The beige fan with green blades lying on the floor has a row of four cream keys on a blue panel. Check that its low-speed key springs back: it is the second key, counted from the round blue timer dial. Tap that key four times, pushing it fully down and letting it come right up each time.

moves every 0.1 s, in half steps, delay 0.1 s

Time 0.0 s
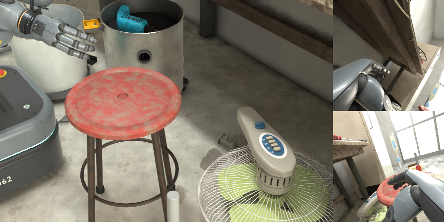C536 R442657550582551527541482411096t517487622i529606624m506607625r482607621e356631482 L431661642533509406411537473096t517513622i529394624m506393625r482393621e312647663

hold
Rt507504501i500503499m500501500
Rt537526501i501512494m500509498r500504499
Rt558557488i503527483m500525493r499513495
Rt552582468i504532476m500533487r497528485
Rt514590453i503525480m500531484r497531480
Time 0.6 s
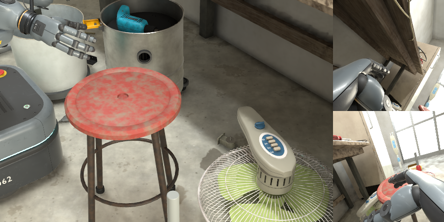C536 R442657550582551527541482411091t551509623i530615619m506617623r482611620e356631482 L431661642533509406411537472096t517513622i529394624m506393625r482393621e312647663

Rt485567461i502513488m500522484
Rt481533481i501506494m500510492r499508493
Rm500501499
Rt494497507i499495504m500469518r501487510
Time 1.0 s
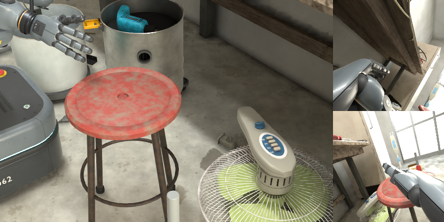C536 R442657550582551527541482411029t565599576i533639602m506650605r478641601e356631482 L431661642533509406411537472096t517513622i529394624m506393625r482393621e312647663

Rt490489514i498487512m500415512r505446520
Rt481483516i497473518m500396471r508406495
Rt476482512i498478514m500424443r507412454
Ri498484508m500470448r503448442
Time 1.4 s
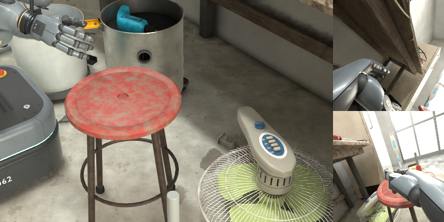C536 R442657550582551527541482411000t554591588i531627612m506570618r484588621e356631482 L431661642533509406411537472096t517513622i529394624m506393625r482393621e312647663

Rt490495501i500495501
Rt497497501i500496501m500500493
Rt498498500i500502498r500501494
R515500496t499499500
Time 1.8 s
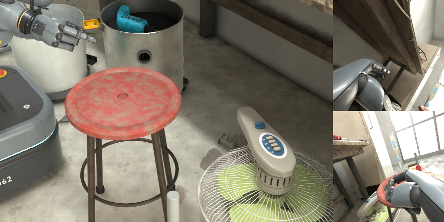C536 R442657550582551527541482411000t536578594i529605624m506540566r487536563e356631482 L431661642533509406411537472096t517513622i529394624m506393625r482393621e312647663

R537500490499498502500i501505497
R563500482497498503500i501504497
R585500476494496504500i500504497
R597500473492494508500i500504497
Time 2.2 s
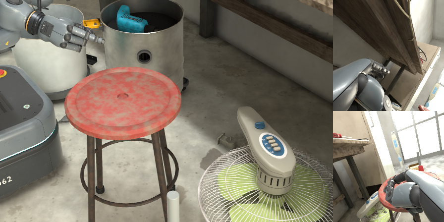C536 R450658548581552527542481411000t535577594i529606623m506540565r487537560e359632481 L431661642533509406411537472096t517513622i529394624m506393625r482393621e312647663

R598500471491494509500i500504497e553516493
R599498470491494509500i500504497e559514491
R600500468489492510500i500504497e561510492
R600500468488490512500i500504497e563506491
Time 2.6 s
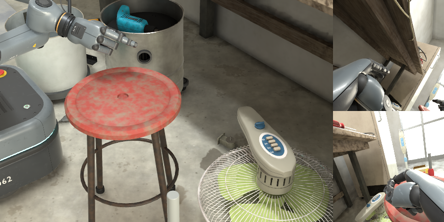C536 R471658542576559528547479415000t535577594i529606623m506540565r487537560e369635480 L431661642533509406411537472096t517513622i529394624m506393625r482393621e312648663

R600500468488490512500i500504497e568500489
R600502468485488513500i500504497e574492487
R601504466484486517500i500504497e576484486
R600506463483484519500e577476484
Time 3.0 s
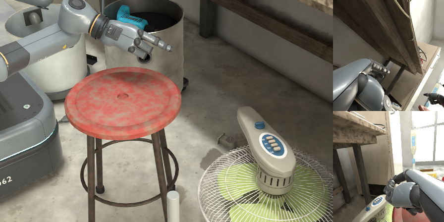C536 R492659535568568528556476421000t535577594i529606623m506540565r487537560e384635478 L431661642533509406411537472096t517513622i529394624m506393625r482393621e312648663

R600508463482482521500e580466483
R594508465482480521500i500504497e579460485
R592508464481478522500e578452487
R585512466483478523500e575448489
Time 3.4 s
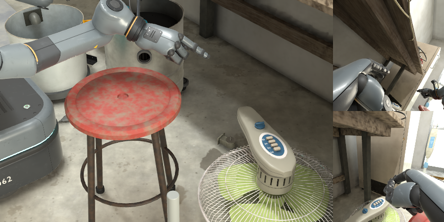C536 R512662528553580526570476433000t535577594i529606623m506540565r487537560e400629474 L431661642533509406411537472096t517513622i529394624m506393625r482393621e312647663

R578512467483478523500e570446494
R570514470481476522500e568446500
R565516472482476521500e566446505
R561518472484476521500e561450510
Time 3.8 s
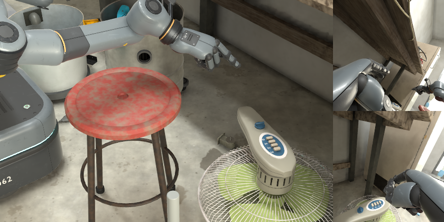C536 R530666520532592522585482451000t535577594i529606623m506540565r487537560e419615474 L431661642533509406411537472096t517513622i529394624m506393625r482393621e312647663

R556518472484474521500
R551518474484474521500
R546518475484474521500
R542520475484474521500
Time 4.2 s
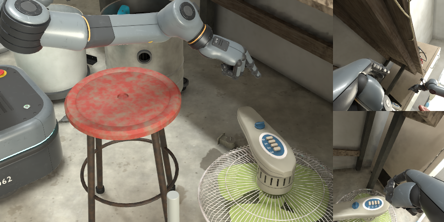C536 R541671515513598515595492469000t535577594i529606623m506540565r487537560e432608479 L431661642533509406411537472096t517513622i529394624m506393625r482393621e312648663

R541520477485474519500
R536520479486474518500
R533522480486474518500
R529520484486476516500
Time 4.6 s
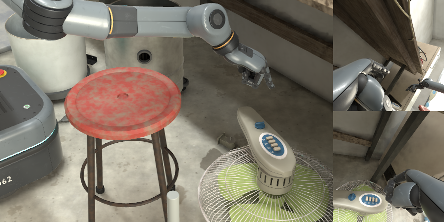C536 R548675510498600507599503486000t535577594i529606623m506540565r487537560e440607486 L431661642533509406411537472096t517513622i529394624m506393625r482393621e312648663

R523516488489478515500
R516512489491482511500
R511510494493488506500
R506506496494494504500
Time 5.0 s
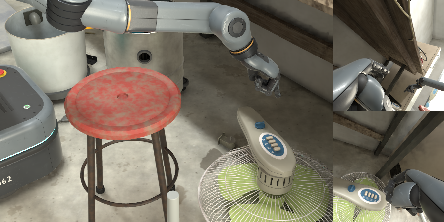C536 R553679506486599497599514502000t535577594i529606623m506540565r487537560e448609497 L431661642533509406411537472096t517513622i529394624m506393625r482393621e312648663

R503502499497498501500
hold
hold
hold
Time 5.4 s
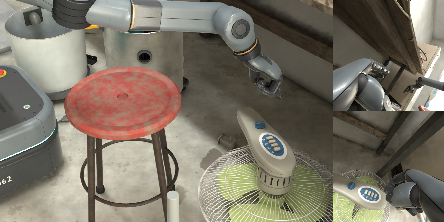C536 R554679506485599495599515504000t535577594i529606623m506540565r487537560e450609500 L431661642533509406411537472096t517513622i529394624m506393625r482393621e312648663

L500498500
R500506500e500504500 Le497504503
R500516500e500514500 Le496512505
R500524500e500522500 Le493518506
R500528500e500528500 Le491524509
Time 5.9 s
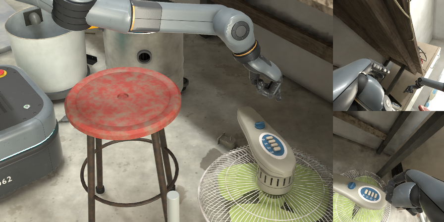C536 R554681506485599495599515504000t535577594i529606623m506540565r487537560e450611500 L431661642533509406411537472096t517513622i529394624m506393625r482393621e312649664

R500532500e500534500 Le491526511
R500536500e500538500 Le491528511
R500538500e500540500 Le492530512
R500538500e500540500 Le492530512
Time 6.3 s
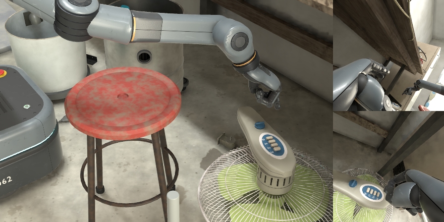C536 R554689506485599495599515504000t535577594i529606623m506540565r487537560e450620500 L431661642533509406411537473096t517513622i529394624m506393625r482393621e310656666

R500536500e500538500 Le495530511
R500534500e500534500 Le495526511
R500530500e500528500 Le496522509
R500522500e500524500 L502500501e498518505
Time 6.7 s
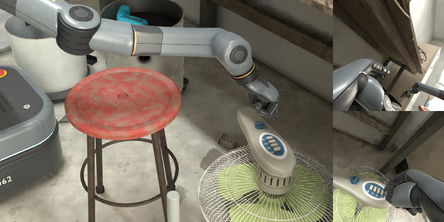C536 R554697506485599495599515504000t535577594i529606623m506540565r487537560e450626500 L431661642533510406411537473096t517513622i529394624m506393625r482393621e309660668

R500514500e500516500 Le498512504
R500508500e500508500
hold
hold
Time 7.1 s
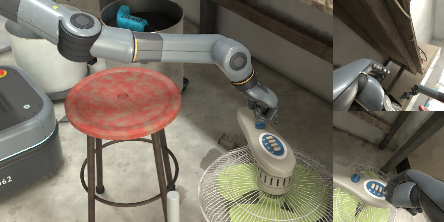C536 R554700506485599495599515504000t535577594i529606623m506540565r487537560e450630500 L431661642533509406411537473096t517513622i529394624m506393625r482393621e309663669

R500504500
R499528506
R499552513
R499566513
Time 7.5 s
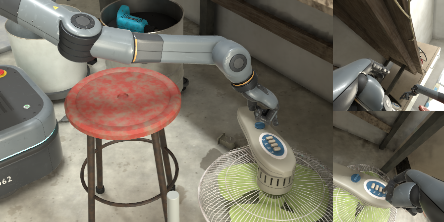C536 R554702506485599495599515504000t535577594i529606623m506540565r487537560e450631501 L431661642533509406411537473096t517513622i529394624m506393625r482393621e309663669

R499564506
R498550504
R499536502
R502530501
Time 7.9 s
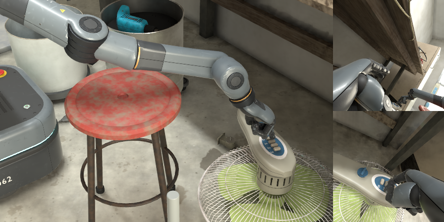C536 R554715508485599495599515504000t535577594i529606623m506540565r487537560e452636510 L432661642533509406411537473096t517513622i529394624m506393625r482393621e309663669

R500526500i500504497
R498520499i501505496
R496516500
R492496499i501507495
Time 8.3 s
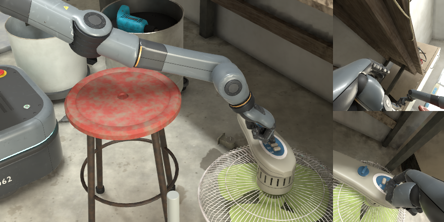C536 R555718508488599495599513505000t535577594i529607623m506540565r487537560e454637517 L431661642533509406411537473096t517513622i529394624m506393625r482393621e309663669

R492470499i501504496
R496470500i500501498
Ri500499500
R498510499i500500502
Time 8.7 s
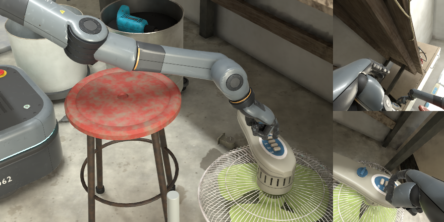C536 R554714508486599495599514504000t535577594i530611618m506540565r487537560e451636509 L431661642533509406411537473096t517513622i529394624m506393625r482393621e309663669

R500524500i500500502
R500528500i500499502
R499526502
R497518501i500498501
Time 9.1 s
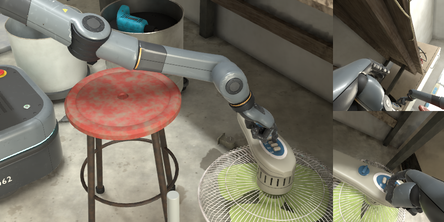C536 R554718508486599495599514504000t535577594i530611620m506540565r487537560e453637516 L431661642533509406411537473096t517513622i529394624m506393625r482393621e309663669

R496512500 L500502500
R496492500
R494470499
R496470498
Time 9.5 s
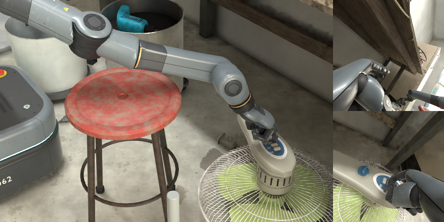C536 R555718508487599495599514505000t535577594i529610621m506540565r487537560e453637514 L431661642533509406411537473096t517513622i529394624m506393625r482393621e309663669

R498488499
R499512502
R498524499
R500528500
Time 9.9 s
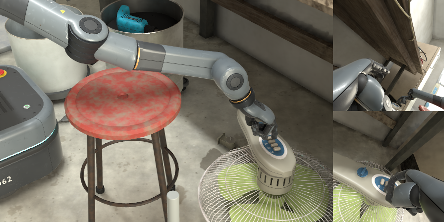C536 R554716508485599495599515504000t535577594i529610621m506540565r487537560e452637512 L431661642533509406411537473096t517513622i529394624m506393625r482393621e309663669

R500526500
R497520501
R496512500
R494492499i500501499
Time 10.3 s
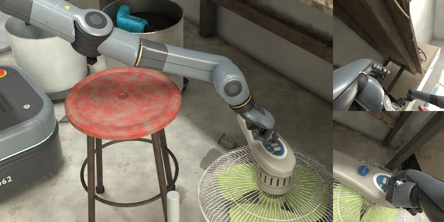C536 R555718508487599495599513505000t535577594i529609621m506540565r487537560e454637518 L431661642533509406411537473096t517513622i529394624m506393625r482393621e309663669

R494470499i500502499
R494472499
hold
R499510502
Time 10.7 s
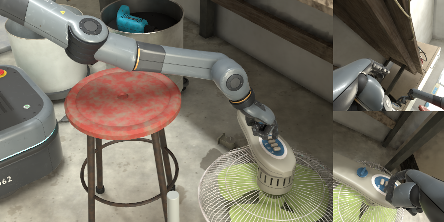C536 R554714508486599495599514504000t535577594i530610620m506540565r487537560e451637509 L431661642533509406411537473096t517513622i529394624m506393625r482393621e309663669

R500524500
R499528502
R500526500
R500518500i500499501
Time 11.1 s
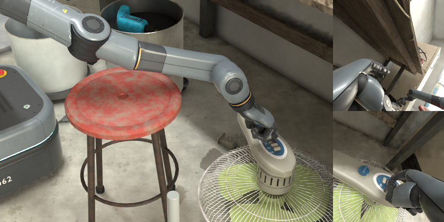C536 R554718508485599495599515504000t535577594i530611620m506540565r487537560e453638514 L431661642533509406411537473096t517513622i529394624m506393625r482393621e309663669

R496510500i500499501
R494490499
R494472499
R496472500
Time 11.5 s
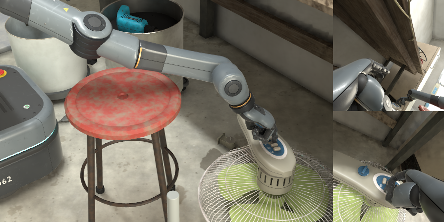C536 R554717508486599495599514505000t535577594i530610621m506540565r487537560e452638511 L431661642533509406411537473096t517513622i529394624m506393625r482393621e309663669

R498486499
hold
hold
R499472502
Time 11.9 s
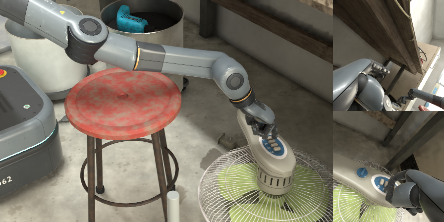C536 R554714508485599495599515504000t535577594i529610621m506540565r487537560e451637510 L431661642533509406411537473096t517513622i529394624m506393625r482393621e309663669

R500442500
R499420497
R500414500
R500410500
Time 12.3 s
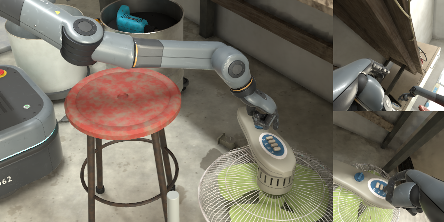C536 R554704508486599495599515504000t535577594i529610621m506540565r487537560e449634503 L431661642533509406411537473096t517513622i529394624m506393625r482393621e309663669

R500410500
R498428499
R500448500
R500474500
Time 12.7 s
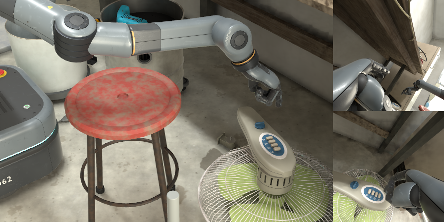C536 R554686508486599495599515504000t535578594i529610621m506540565r487537560e448627496 L431661642533509406411537473096t517513622i529394624m506393625r482393621e309663669

hold
hold
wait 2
Rt500493508m500499504
Rt497473523i500499501m500501523r501497514
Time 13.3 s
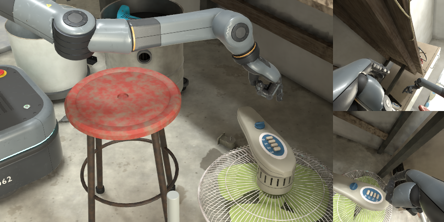C536 R554683508485599495599515504000t535577594i529610621m506540565r487537560e448626496 L431661642533509406411537473096t517513622i529394624m506393625r482393621e309663669

Rt491438531i500497502m500527552r500510545
Rt485427522m500560554r497547560
Rt485438508r495565548
Rt489461497m500540510r495561519
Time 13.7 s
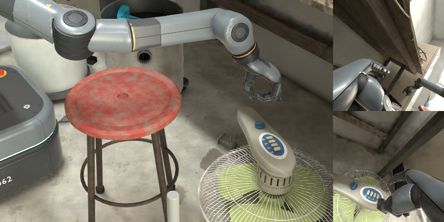C536 R554683508485599495599515504040t528527625i529608623m506560615r487544603e448626496 L431661642533509406411537473096t517513622i529394624m506393625r482393621e309663669

Rt494480496m500520500
Rr499514497
hold
hold
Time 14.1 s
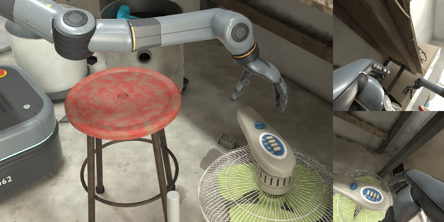C536 R554683508485599495599515504096t517488622i529607623m506605625r482605622e448626496 L431661642533509406411537473096t517513622i529394624m506393625r482393621e309663669

hold
hold
hold
hold
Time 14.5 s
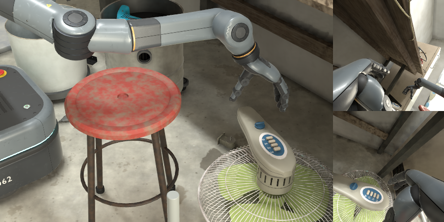C536 R554683508485599495599515504096t517487622i529607623m506606625r482607621e448626496 L431661642533509406411537473096t517513622i529394624m506393625r482393621e309663669

hold
hold
hold
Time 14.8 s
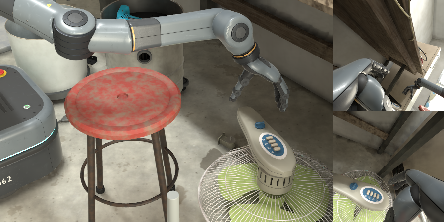C536 R554683508485599495599515504096t517487622i529607623m506606625r482607621e448626496 L431661642533509406411537473096t517513622i529394624m506393625r482393621e309663669

hold
hold
hold
hold
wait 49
done
